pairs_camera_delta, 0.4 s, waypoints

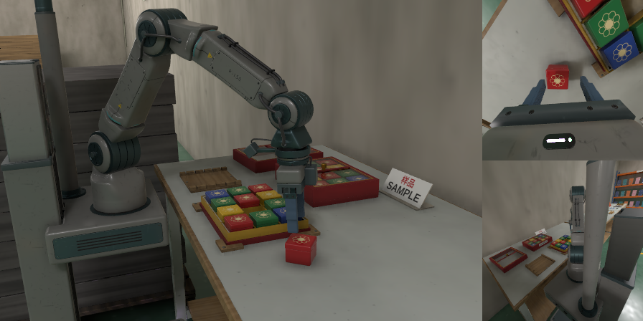R 113 119 925, 8 96 26, 28 -27 92, 69. Base. Camera 453, -3 -96 -27

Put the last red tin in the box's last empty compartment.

position x=+10 y=+12 z=-13 rotation rx=+0.7 ry=+4.2 rz=+3.9 | base forward=+0 left=+0 turn_left=+0.0
